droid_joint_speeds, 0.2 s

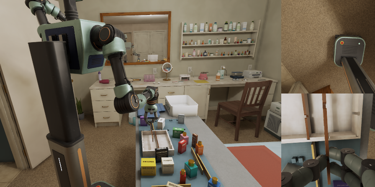R joints -16 19 106 22 -88 -116, 332 -308 109, 1 6 -100, -52 85 5, 0, tips 0 -8 144, 12 6 146, -12 6 146. L joints -4 145 128 -43 56 -65, 374 323 542, 0 0 -100, 0 -100 0, 126, tips 0 75 145, 12 -74 147, -12 -74 147. Torso joints 922. Base. Camera -533 -736 633, 83 48 -30, 49 -87 -3

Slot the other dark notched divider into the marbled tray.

[-0.52, 0.48, 0.19, 0.41, 0.41, 0.18, 1.00, 0.000, 0.000, 0.000, 0.000, 0.000, 0.000, 0.000, 0.000, 0.000, -0.01, -0.01, -0.01, -0.01, 0.00, 0.00, 0.00, 0.000, 0.000, 0.000, 0.000, 0.000, 0.000, 0.000, 0.000, 0.000, 0.000, 0.000, 0.000, 0.00]
